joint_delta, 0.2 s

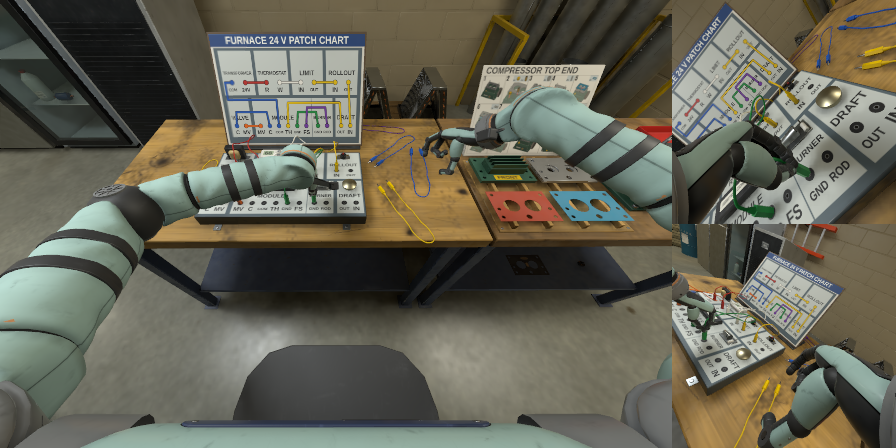R joints 60 71 -47 96 110 -63 39, 549 -232 218, -12 35 -93, 94 33 1, 36, tips 12 6 95, 13 73 95, 5 36 63. L joints 72 35 -69 87 63 -85 97, 579 67 89, 0 0 -100, -100 0 0, 0, tips 13 -38 102, 19 -41 103, 5 -41 103. Torso joints 273. Base. Head 0 49. Camera 117 -2 571, 59 0 -81, 0 -100 0

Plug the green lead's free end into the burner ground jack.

R502496499493501498498500t500500500i500500500m500500500 L491493495486485515494500t501501500i500498501m500498501 E500499
